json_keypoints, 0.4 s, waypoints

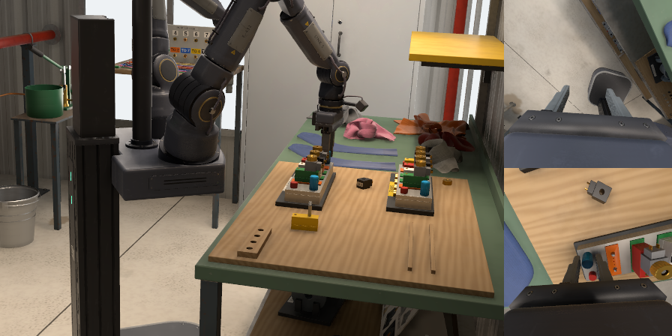R 429 -221 81, 0 0 -100, -69 -72 0, 29. L 336 360 168, 0 0 -100, 18 -98 0, 70. Base. Camera -491 -1883 562, 37 89 -27, 93 -38 4
{"right": {"points": [428.6, -221.7, 201.5, 445.5, -203.6, 81.6, 411.9, -238.8, 81.4]}, "left": {"points": [336.6, 359.4, 288.1, 344.3, 315.6, 167.9, 328.2, 404.0, 168.2]}, "base": [0.0, 0.0, 0.000]}

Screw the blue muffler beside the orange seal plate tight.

{"right": {"points": [429.1, -221.9, 200.8, 440.4, -209.0, 80.8, 417.2, -234.3, 80.8]}, "left": {"points": [336.5, 359.1, 288.2, 344.3, 315.4, 168.0, 328.2, 403.8, 168.4]}}
